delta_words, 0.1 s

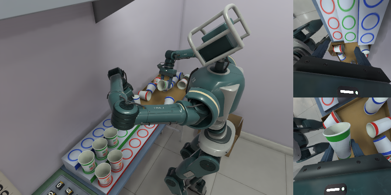R 124 677 1036, -15 93 -33, -77 10 64, 51. L -95 623 778, 27 95 15, -57 3 82, 82. Base. Camera 1703, 0 60 80, 100 1 0

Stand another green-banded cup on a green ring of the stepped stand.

R left 39 up 18 near 52 tipnear 9 cw 7 tipleft 5 close 2 L right 41 up 17 away 57 tipaway 6 ccw 2 tipright 12 B500500500
